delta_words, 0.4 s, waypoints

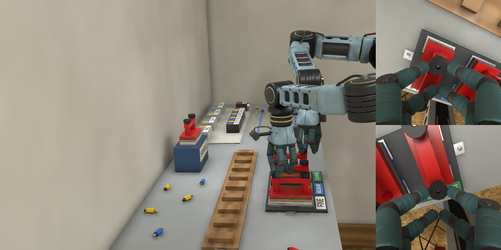R 352 493 1596, 0 100 0, 48 0 88, 21, tips 18 -19 131, 19 19 131, -19 8 127, -19 -8 127. L 234 494 1409, 0 100 0, -20 0 98, 20, tips 19 18 131, 19 -19 130, -19 -7 127, -19 7 127. Base. Camera 596, -2 24 97, 100 6 0

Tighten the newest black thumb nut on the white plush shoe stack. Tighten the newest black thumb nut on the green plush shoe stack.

R left 17 down 1 near 10 cw 58 tipleft 1 close 16t501511497i499484495m500497499r500503499 L left 6 near 18 cw 59 close 15t500493498i500511496m500500500r500500500 B500500500
